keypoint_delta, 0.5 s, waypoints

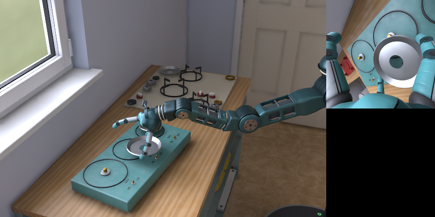R -119 865 1276, -56 83 5, 82 56 -9, 148, tips 0 -97 145, 79 45 148, -79 45 148. Base. Camera 1004, 0 49 87, 100 1 0

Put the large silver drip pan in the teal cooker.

R499501498501500502501499501t500500501i492496504m508496503 B629506555
